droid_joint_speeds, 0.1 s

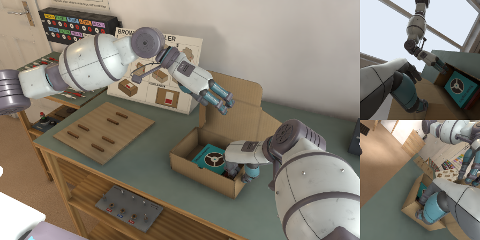R joints 42 56 -43 96 98 -57 -76, 627 -284 65, 23 10 -97, 5 99 11, 4, tips 21 45 153, 28 68 154, 6 70 154. L joints 64 21 -56 94 74 -55 -61, 704 -158 225, 45 -29 -84, 28 94 -18, 63, tips 21 -17 153, 30 -101 154, 5 -101 155. Torso joints 545. Base. Camera 56 -500 710, 66 47 -59, 54 -84 -6

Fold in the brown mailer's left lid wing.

[0.00, 0.00, 0.00, 0.02, -0.01, 0.00, 0.01, 1.00, 0.000, 0.000, 0.000, 0.000, 0.000, 0.000, 0.000, 0.000, 0.000, 0.03, 0.06, 0.03, 0.22, -0.18, -0.03, 0.32, 0.46, 0.005, 0.011, 0.000, 0.000, 0.000, 0.000, 0.000, 0.000, 0.000, 0.000, 0.000, 0.000, 0.00]
